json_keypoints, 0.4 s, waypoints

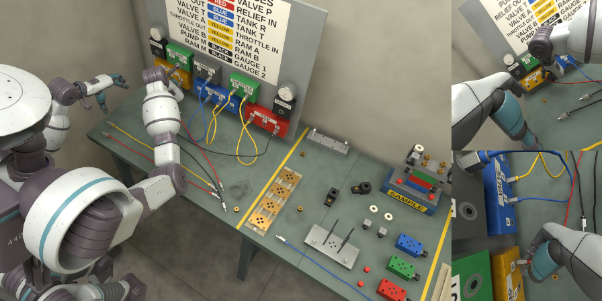R 843 213 896, 71 52 -47, -12 -57 -81, 2, tips 21 42 153, 24 72 155, 9 56 79. L 574 328 980, 34 0 -94, -94 0 -34, 119, tips 22 13 152, 33 -126 155, 9 -128 154. Base. Camera -68 -651 2067, 50 32 -80, 56 -83 2
{"right": {"points": [757.2, 150.9, 952.5, 844.3, 219.1, 904.7, 841.6, 206.7, 887.0], "thumb": [21.4, 41.7, 152.5], "index": [24.2, 71.5, 154.7], "middle": [8.8, 56.3, 78.9]}, "left": {"points": [532.8, 327.7, 1092.9, 508.6, 327.5, 956.3, 639.2, 327.6, 1003.9], "thumb": [21.7, 12.7, 152.0], "index": [33.2, -125.9, 154.9], "middle": [9.0, -127.6, 154.3]}, "base": [0.0, 0.0, 0.000]}

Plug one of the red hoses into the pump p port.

{"right": {"points": [757.8, 151.0, 952.3, 844.7, 218.8, 903.8, 842.2, 207.3, 887.4], "thumb": [23.4, 49.7, 150.5], "index": [25.2, 63.5, 152.7], "middle": [8.8, 56.3, 78.7]}, "left": {"points": [533.4, 328.3, 1092.9, 512.6, 327.1, 957.7, 636.0, 327.5, 1002.4], "thumb": [21.5, 3.9, 153.7], "index": [33.3, -124.1, 154.9], "middle": [9.3, -126.1, 154.5]}, "base": [0.4, 0.0, 0.001]}
